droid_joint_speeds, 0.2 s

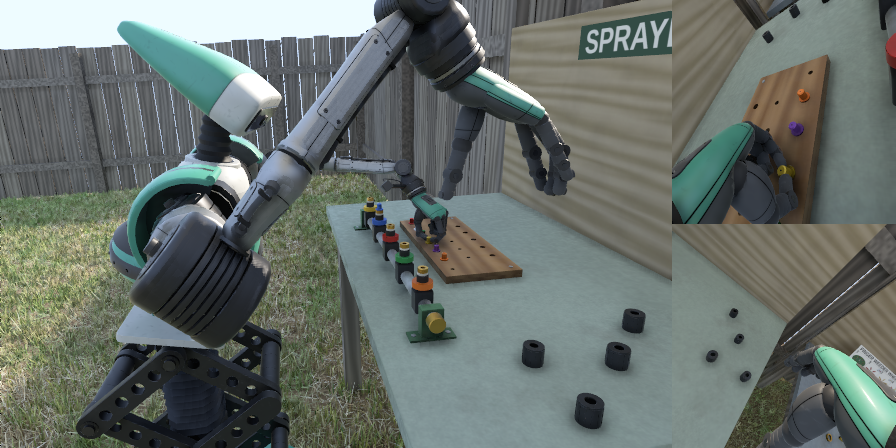R joints 133 80 -74 102 -89 99 -159, 453 -398 356, 1 0 -100, 100 0 1, 96, tips 15 -12 123, 21 106 124, 4 106 125, -13 107 122, -28 104 102. L joints 92 63 -86 82 110 -55 -41, 598 299 23, 0 0 -100, -62 79 0, 2, tips 18 -33 106, 18 -57 108, 6 -43 72, -10 -40 64, -21 -39 58. Torso joints 180. Base. Camera 217 -890 485, 9 95 -31, 99 -11 -5

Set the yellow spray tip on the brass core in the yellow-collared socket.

[0.00, 0.00, 0.00, 0.00, 0.00, 0.00, 0.00, 0.00, 0.000, 0.000, 0.000, 0.000, 0.000, 0.000, 0.000, 0.000, 0.000, 0.000, 0.000, 0.000, 0.000, 0.000, 0.000, 0.09, 0.07, 0.07, 0.07, -0.01, -0.14, 0.07, 1.00, 0.000, -0.005, -0.001, 0.000, 0.007, 0.000, 0.000, 0.000, -0.009, 0.000, 0.000, -0.009, 0.004, -0.003, -0.006, 0.000, 0.000, 0.000, 0.00]
